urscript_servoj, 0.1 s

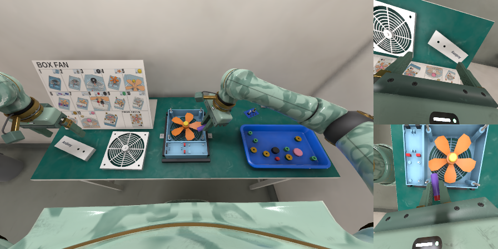R joints 65 36 -69 109 106 -98 -7, 429 -81 111, -7 33 -94, 97 24 1, 17. L joints 45 84 -46 116 112 -100 60, 387 430 142, 0 0 -100, 2 100 0, 110. Torso joints 293. Base. Camera 153 -1 563, 53 -1 -85, -2 -100 0
servoj([1.1370, 0.6279, -1.2090, 1.9106, 1.8454, -1.7145, -0.1252]) # right
rq_move(216) # right
servoj([0.7863, 1.4605, -0.8030, 2.0162, 1.9598, -1.7519, 1.0446]) # left
rq_move(0) # left
set_torso([0.293])
set_base([0.000, 0.000, 0.0000])

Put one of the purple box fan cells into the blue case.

servoj([1.0096, 0.5742, -1.1433, 2.0036, 1.7035, -1.5364, -0.0003]) # right
rq_move(255) # right
servoj([0.7861, 1.4615, -0.8027, 2.0165, 1.9601, -1.7510, 1.0437]) # left
set_base([0.000, 0.000, 0.0001])
